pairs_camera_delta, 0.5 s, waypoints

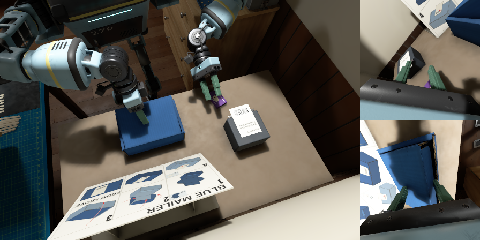R -127 -25 691, 22 59 78, -28 -73 63, 65. L 120 -92 735, 28 96 -3, -55 19 81, 44. Base. Camera 735, 0 -40 -92

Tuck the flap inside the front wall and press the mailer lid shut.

R: position x=+0 y=+1 z=+1 rotation rx=+0.2 ry=-0.1 rz=+0.1 grip=-1 | L: position x=+81 y=+7 z=+2 rotation rx=+14.3 ry=+26.2 rz=-2.4 | base forward=+0 left=+0 turn_left=+0.0
